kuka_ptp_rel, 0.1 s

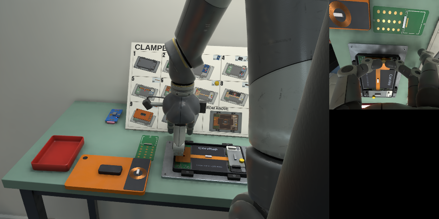R joints 4 14 -3 123 -12 49 6, 488 -58 33, 1 -1 -100, 89 -45 2, 5, tips 0 -16 159, 30 97 175, 0 12 161, -30 98 175. Torso joints 666. Base. Camera -76 219 476, 82 -33 -46, -37 -93 2

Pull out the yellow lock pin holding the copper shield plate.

PTP_REL {A1 0.00, A2 -0.08, A3 -0.01, A4 -0.07, A5 -0.06, A6 0.19, A7 -0.06}
GRIP(0.0)
